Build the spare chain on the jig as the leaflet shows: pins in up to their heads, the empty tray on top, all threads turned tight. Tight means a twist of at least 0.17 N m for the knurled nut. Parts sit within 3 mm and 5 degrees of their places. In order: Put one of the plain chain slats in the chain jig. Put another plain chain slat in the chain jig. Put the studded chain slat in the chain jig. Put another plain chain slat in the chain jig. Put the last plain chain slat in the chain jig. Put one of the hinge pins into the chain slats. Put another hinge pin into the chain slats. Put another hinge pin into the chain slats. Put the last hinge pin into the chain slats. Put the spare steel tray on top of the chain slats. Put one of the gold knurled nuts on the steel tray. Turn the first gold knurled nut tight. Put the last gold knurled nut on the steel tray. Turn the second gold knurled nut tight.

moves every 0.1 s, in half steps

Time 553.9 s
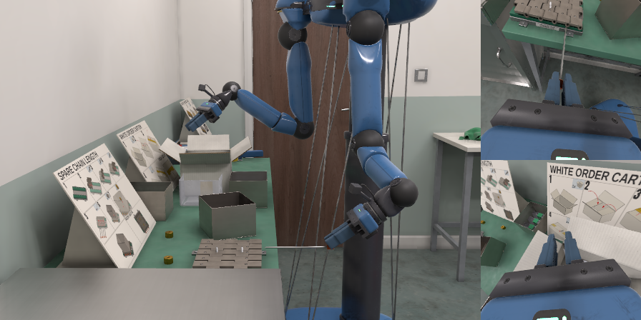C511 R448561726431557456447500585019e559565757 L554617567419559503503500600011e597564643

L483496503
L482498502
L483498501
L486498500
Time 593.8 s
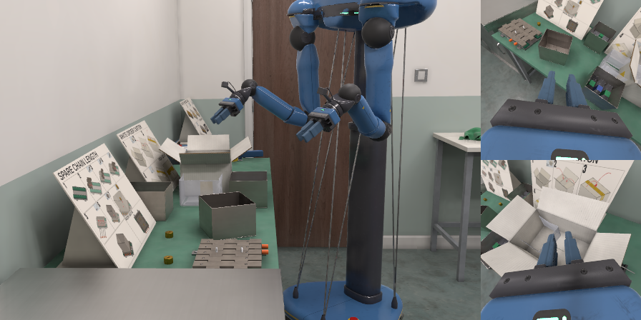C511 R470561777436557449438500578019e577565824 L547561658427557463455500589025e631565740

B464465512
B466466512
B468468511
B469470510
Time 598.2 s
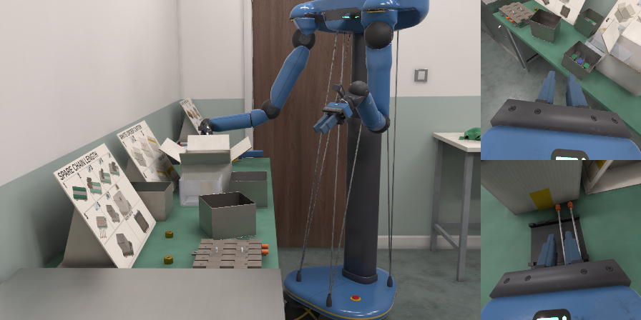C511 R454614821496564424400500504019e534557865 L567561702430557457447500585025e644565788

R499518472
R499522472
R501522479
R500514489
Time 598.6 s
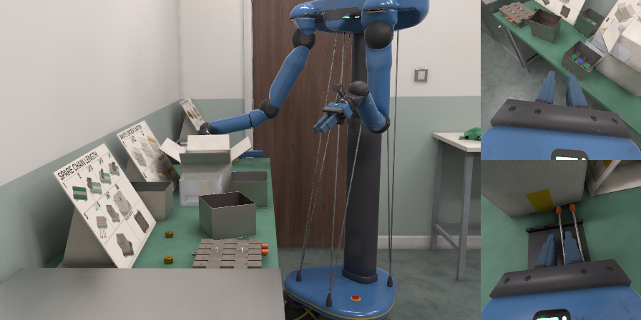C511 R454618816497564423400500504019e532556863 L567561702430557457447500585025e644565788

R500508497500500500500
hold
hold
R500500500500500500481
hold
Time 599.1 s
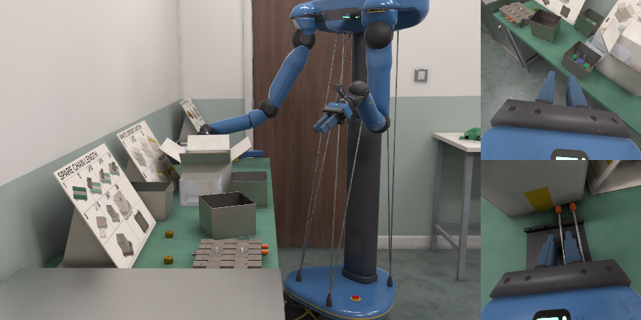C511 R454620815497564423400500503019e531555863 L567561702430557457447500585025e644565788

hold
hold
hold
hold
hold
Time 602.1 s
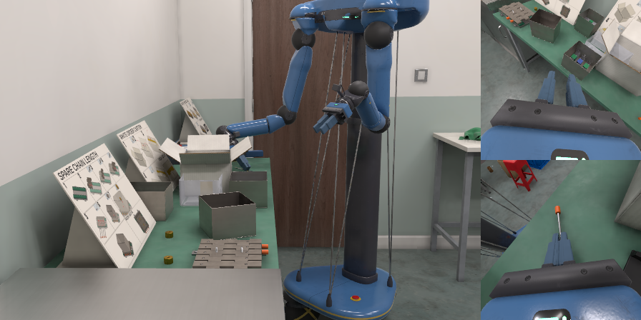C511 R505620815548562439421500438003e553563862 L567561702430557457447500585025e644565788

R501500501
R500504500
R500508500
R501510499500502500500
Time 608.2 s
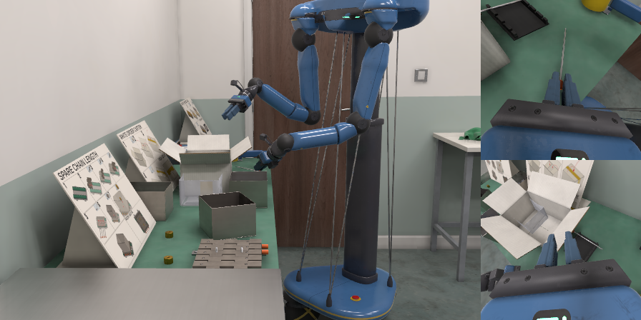C511 R480561815441557444431500572019e583565867 L515616802452560564580500560011e620563776

L500430500
L500414500500500500500
L500398500
L500388503
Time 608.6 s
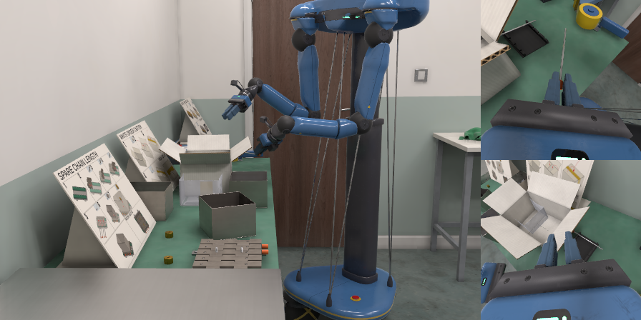C511 R480561815441557444431500572019e583565867 L515595802452560563580500561011e623564777

L500382503
L499382501
L500392500
L500406500
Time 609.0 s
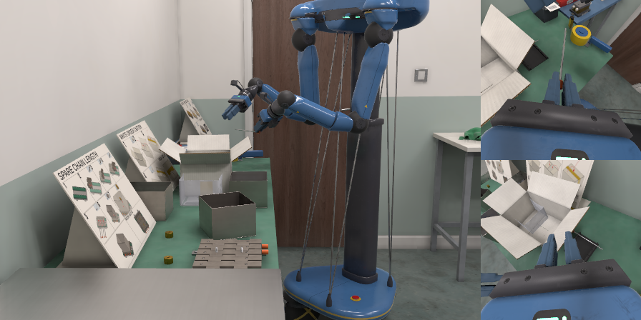C511 R480561815441557444431500572019e583565867 L515573802452560563580500561011e619563776

L499434501
L499462501
L500482500
hold
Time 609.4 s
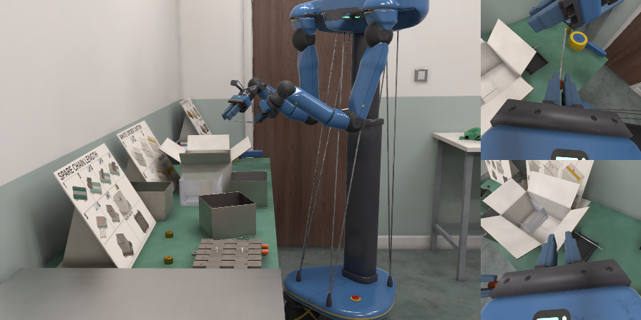C511 R480561815441557444431500572019e583565867 L515563802452560564580500560011e615562776

hold
hold
B501501500
B504503499
B507507497
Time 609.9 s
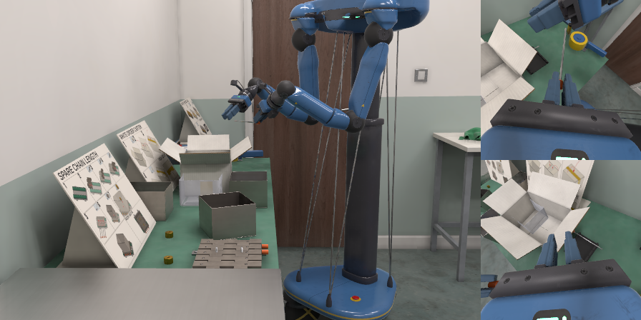C511 R480561814440557444431500573019e583565866 L515563802452560564580500560011e614562775

B511511496
B516515495
B520518494
B522521492
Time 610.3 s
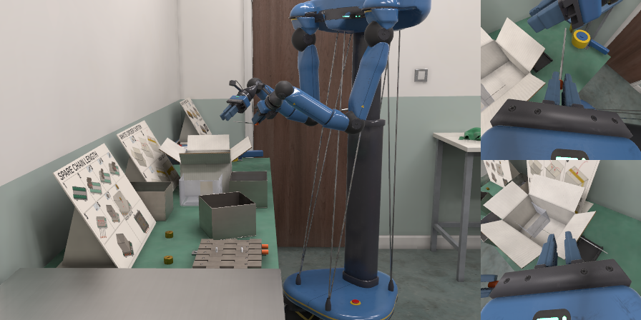C511 R478561806439557445432500574019e582565858 L513563793453560565581500559011e612562766

B525524491
B529527491
B532529490
B534532488
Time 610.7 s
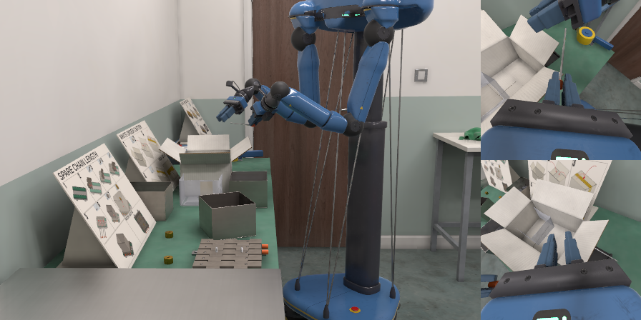C511 R475561795438557446434500576019e580565842 L509563781455560566582500557011e607562749

B535534488
B537535488
B539535487
B540537487
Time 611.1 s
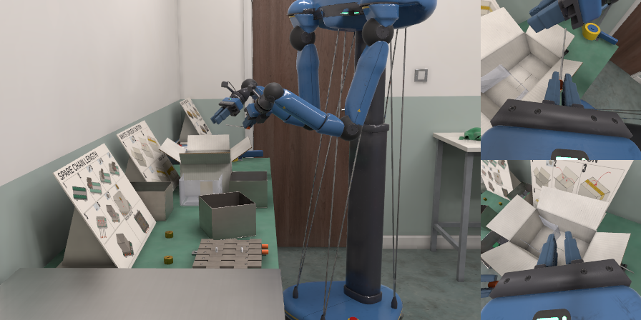C511 R469561776436557449438500578019e576565821 L503563760458560568585500553011e600562727

B540537487
B540537486
B540537487
B539537487
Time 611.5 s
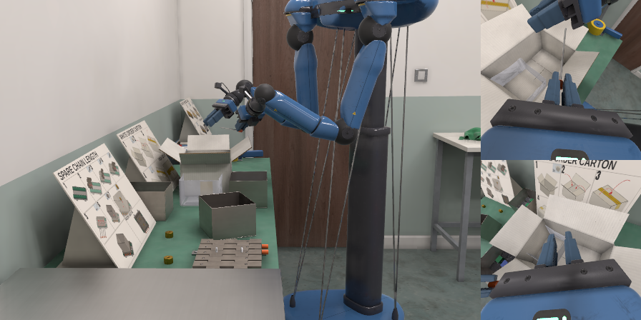C511 R462561758434557452441500581019e572565799 L495563741461560569587500549011e591562704

B538536487
B536534488
L500498503 B534532489
B532530489
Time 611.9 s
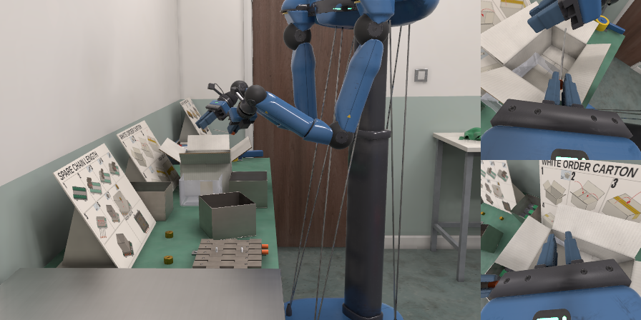C511 R456561742432557455444500583019e567565779 L488563724463560571589500546011e583562683

B529527490
B526525491
B524522492
B521519493
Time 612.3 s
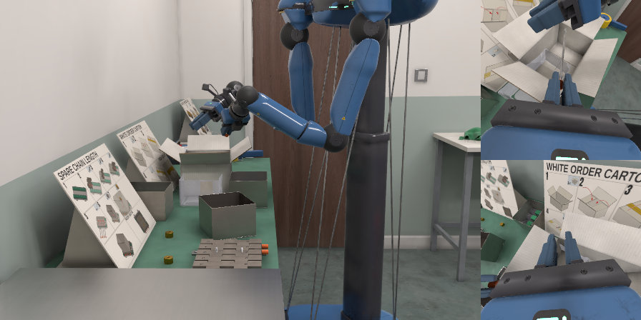C511 R451561731431557456447500585019e562565764 L483563712465560572590500543011e576562668

B516516495
B512512496
B509508497
R502498504 B505505498
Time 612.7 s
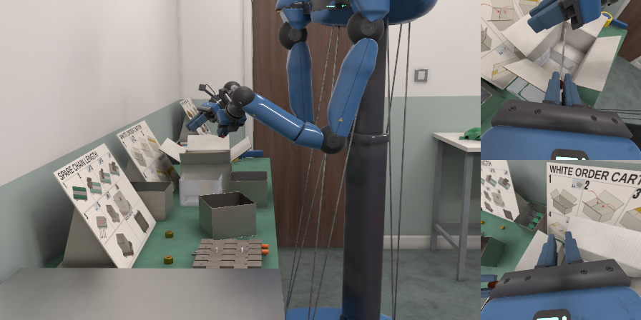C511 R449561726430557457448500585019e560565757 L480563706466560572591500542011e572562660

hold
hold
hold
hold
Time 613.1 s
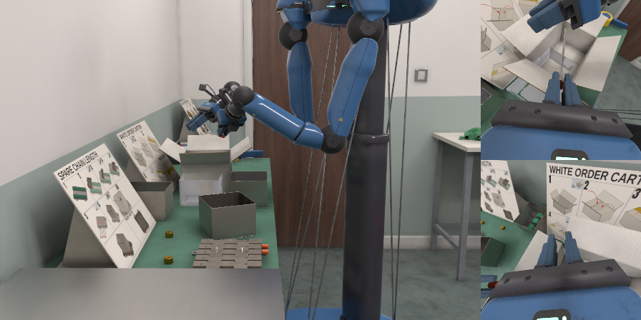C511 R449561726430557457448500585019e560565756 L480563707466560572591500542011e572562660

hold
L501492496
L504484493500498500500
L512480476499496499500
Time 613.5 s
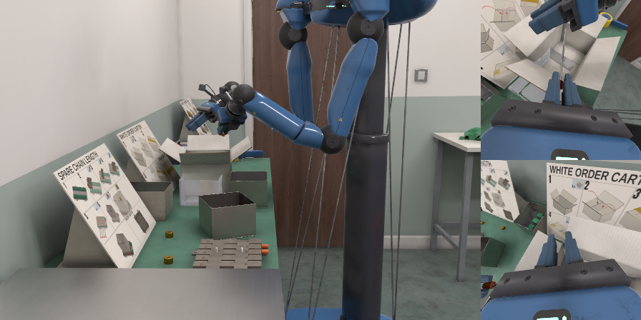C511 R448561726430557457448500585019e560565756 L481561705465560572590500543011e572562660

L523484455497492497500
L534496428496486496500
L544510407494482495500
L550520396494480495500
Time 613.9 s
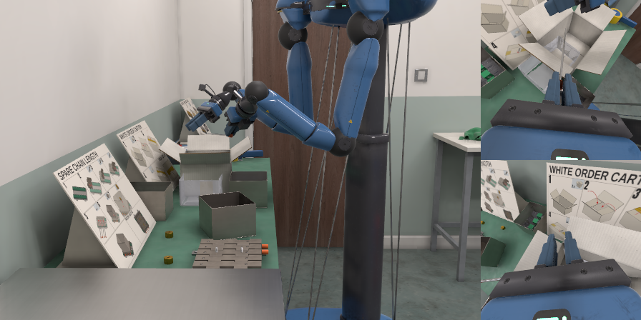C511 R449561726430557457448500585019e560565756 L489561688459564565584499554011e579564657

L552524392494480495500
L552524392494480495500
L552524392494478497500
L552526392494478497500
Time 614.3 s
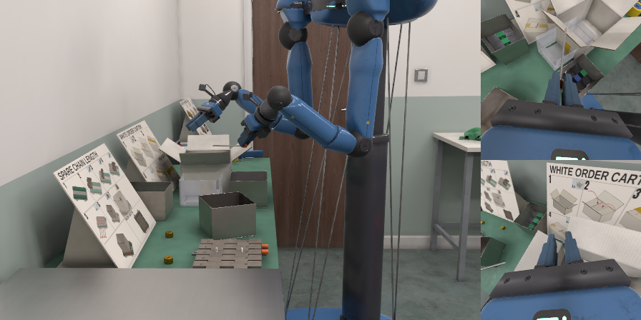C511 R449561726430557457447500585019e560565756 L501566663451567556574499567011e592565657

L552526392496478496500
L550524391497478497500
L550524391496478499500
L550526391496478499500
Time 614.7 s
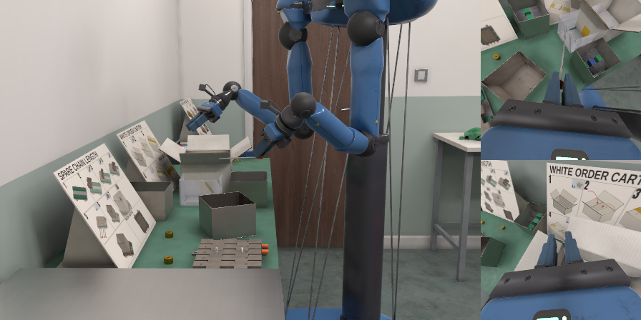C511 R449561726430557457448500585019e560565756 L512571639443569545562500578011e598565660

L550524391497476500500
L552524389497476500500
L552524389497478500500
L552524389499478501500
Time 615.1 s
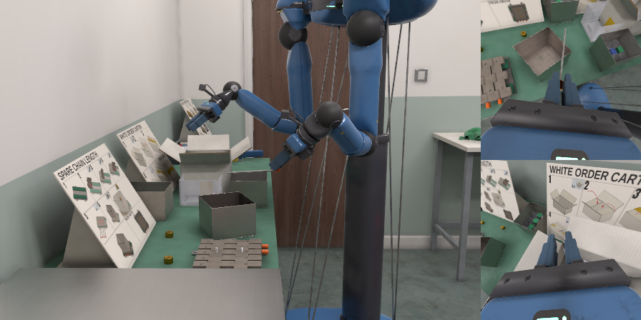C511 R449561726430557457448500585019e560565756 L522576618437569535549501587011e597565660

L552524389500478503500
L552522389500478503500
L550522388500478503500
L551522387499478504500
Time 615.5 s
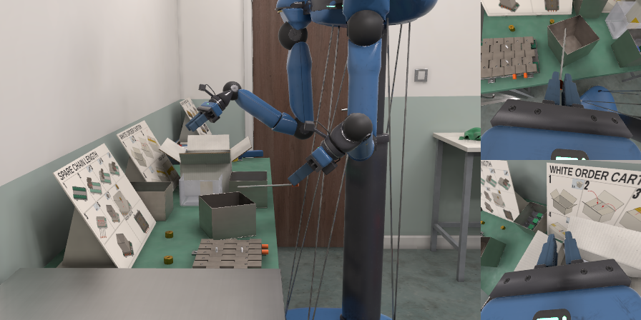C511 R449561726430557457448500585019e560565756 L535581590429566523532501595011e595565652

L553522388500478506500
L552522389502478507500
L552522389502478507500
L552524392502478507500
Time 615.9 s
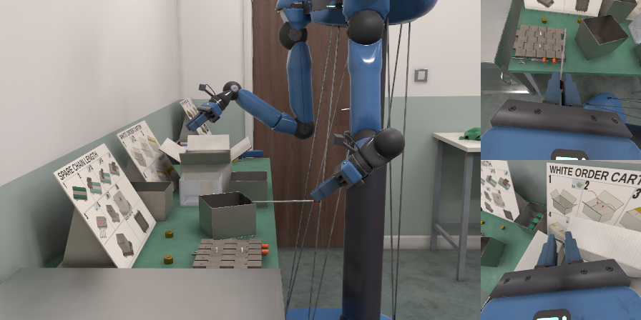C511 R449561726430557457448500585019e560565756 L546586566422562512516501599011e595563639

L549526398503480506500
L540538414502484504500
L529554437502488504500
L516574463500492503500
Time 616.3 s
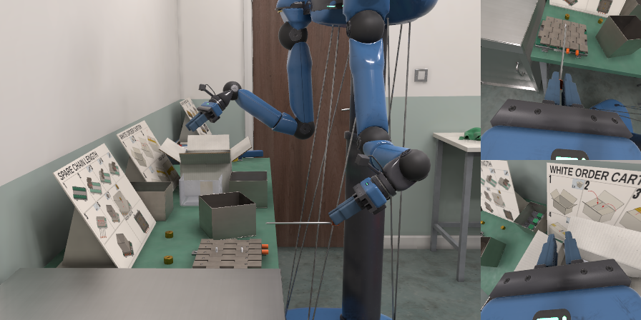C511 R449561726430557457448500585019e560565756 L554597549419558505506499600011e598560626

L507586484
L501584496
L500574500
L500552500500498500500
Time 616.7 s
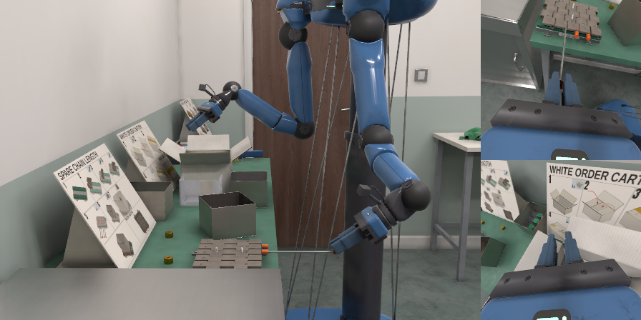C511 R449561726430557457448500585019e560565756 L554614548419558504505499600011e598558622

L500530500
L501514501
hold
hold
hold
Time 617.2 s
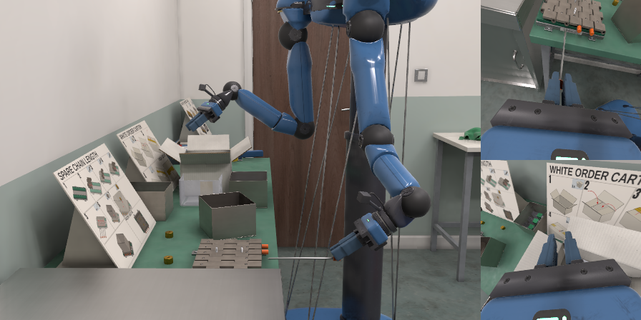C511 R449561726430557457448500585019e560565756 L555617548419558504504499600011e598558621

L497498500
L493498499
L490498499
L486496500
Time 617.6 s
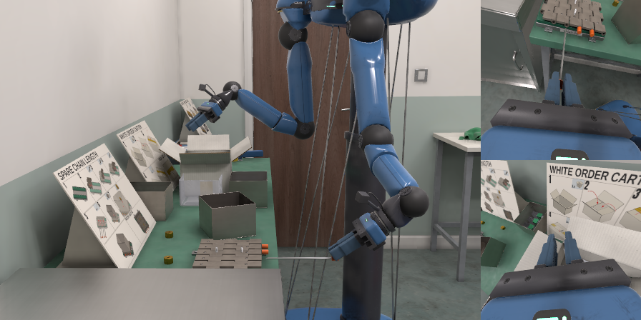C511 R449561726430557457448500585019e560565756 L553617548419558504504499600011e598557621

L482496502
L480496501
L483498501
L486500500
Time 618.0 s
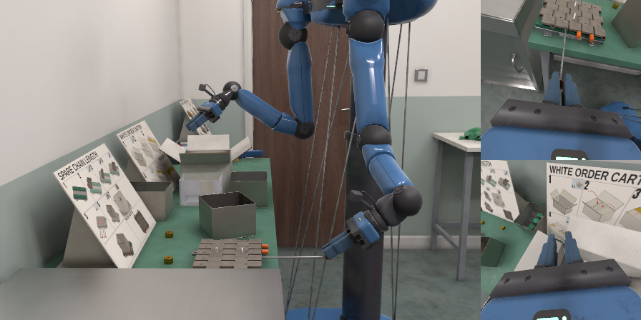C511 R449561726430557457448500585019e560565756 L549616548419558504504499600011e596558622

L489500500
L494498500
L497498500
hold
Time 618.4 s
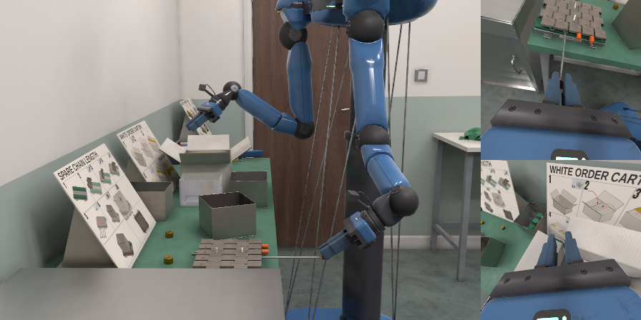C511 R449561726430557457448500585019e560565756 L547616548419558504504499600011e596558622

hold
hold
L494500500
L487500502
L475500501
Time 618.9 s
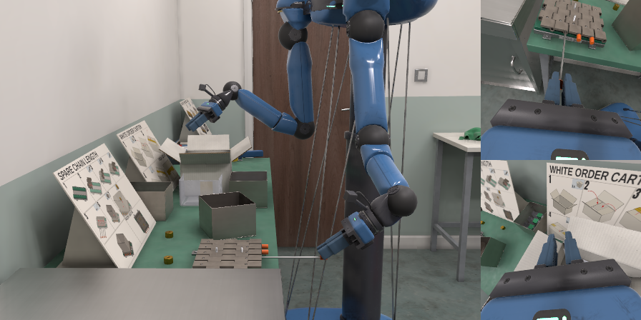C511 R449561726430557457448500585019e560565756 L546616548419558504504499600011e595558622

L460500501497500500500
L446498502
L436498504
L431498504500498500500
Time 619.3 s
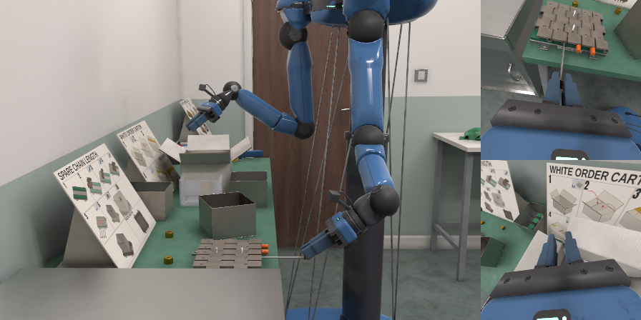C511 R449561726430557457448500585019e560565756 L535616549419558503504500600011e592558622

L428500504
L429500502
L434500501
L443498502
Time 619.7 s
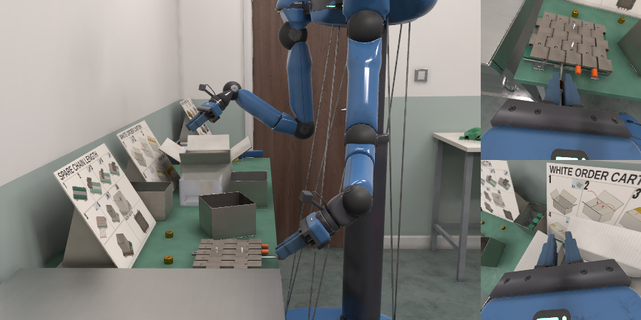C511 R449561726430557457448500585019e560565756 L520617549419558503504500600011e586557621

L453498503
L466500501
L477500501
L489498500
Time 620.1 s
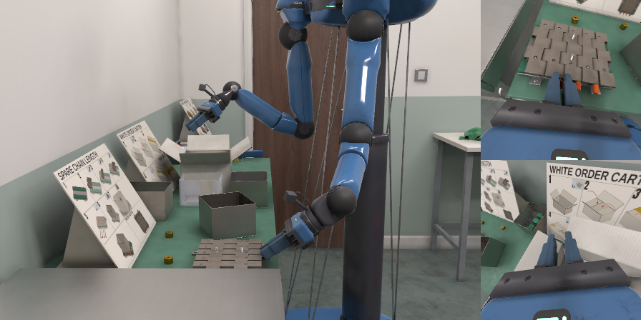C511 R449561726430557457448500585019e560565756 L510617550419558503503500600011e583555619

L494498500
hold
hold
hold
L497500500500500500514
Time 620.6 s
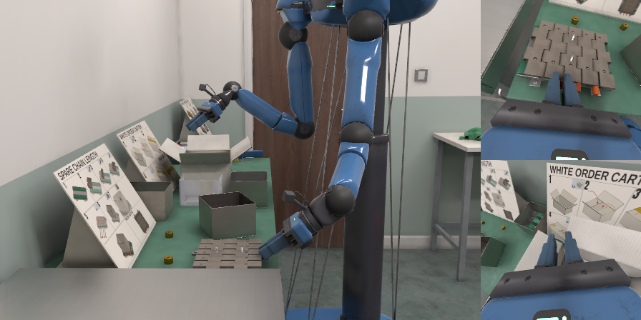C511 R449561726430557457448500585019e560565756 L510617550419559503503500600011e583555619

hold
hold
hold
hold
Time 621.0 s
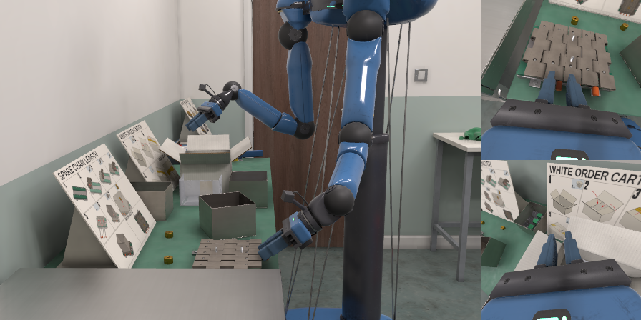C511 R449561726430557457448500585019e560565756 L510617550419559503504500600025e582555619

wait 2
L503500500
L506498500
L508494500
L510488501
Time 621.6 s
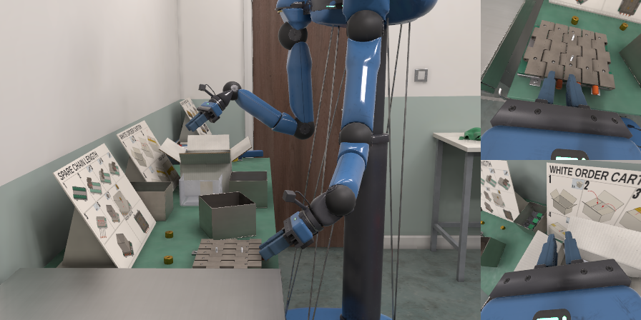C511 R449561726430557457448500585019e560565756 L511616550419559503503500600025e583556619

L511470502
L511454505
L508438515500496500500
L502428530500492500500
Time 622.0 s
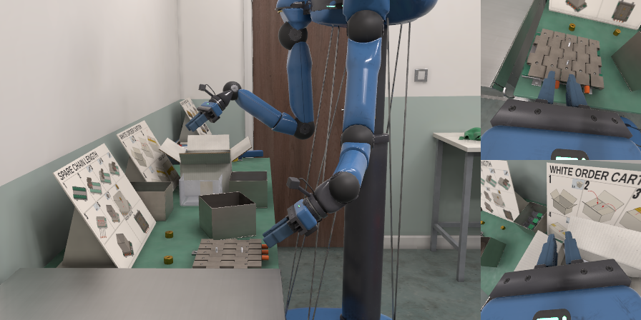C511 R449561726430557457448500585019e560565756 L513606551419559501502500600025e585558625

L497426552500490500500
L494426568500486500500
L494428577500484500500
L494428579500482500500
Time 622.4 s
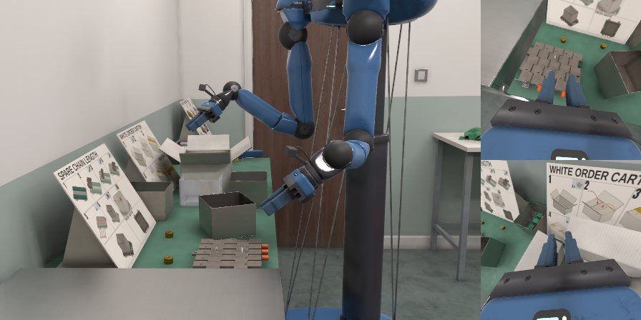C511 R449561726430557457448500585019e560565756 L512590565420559493491501600025e590564642

L493430581501482501500
L494430582501482501500
L496430581500482503500
L494430579500484503500
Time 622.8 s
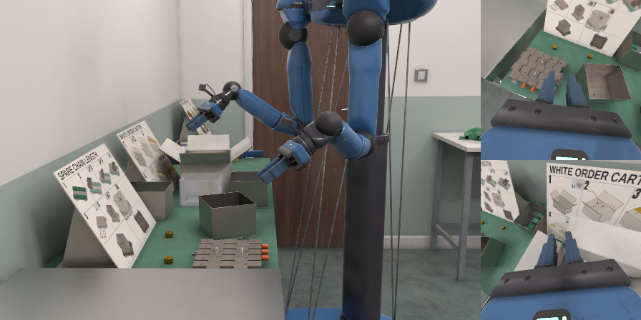C511 R449561726430557457448500585019e560565756 L512576581421559482479501598025e597565659

L494436571500486503500
L495446561500488503500
L496462543500492503500
L498478526500494503500
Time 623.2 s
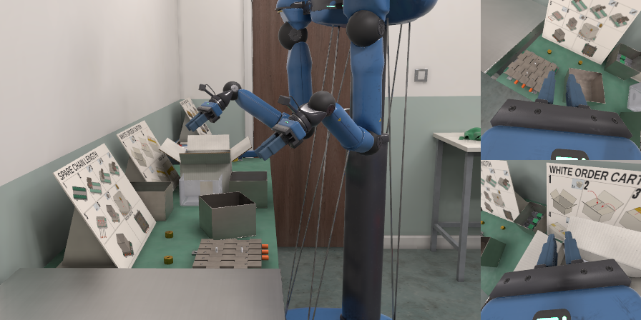C511 R449561726430557457448500585019e560565756 L511562596423558473467500595025e603565666

L499490510
hold
hold
hold
